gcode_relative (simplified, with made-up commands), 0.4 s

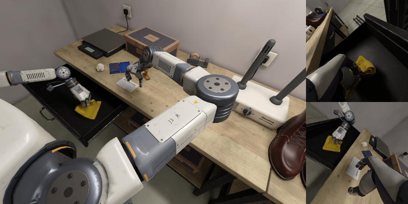R 573 -46 993, 0 0 -100, 25 97 0, 67, tips 15 6 125, 21 88 126, 4 88 125, -9 33 67, -20 35 61. L 434 250 801, 1 6 -100, 20 98 6, 0, tips 15 -37 125, 25 -49 125, 7 -50 127, -10 -43 56, -22 -42 51. Base. Camera 82 -338 1510, 60 22 -77, 38 -92 3

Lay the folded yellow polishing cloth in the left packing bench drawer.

T1 G91 G1 X0.0 Y0.0 Z0.0 A0.0 B0.0 C0.0 S67.4
T2 G91 G1 X-2.1 Y0.7 Z-1.1 A0.5 B0.2 C-1.2 S0.0
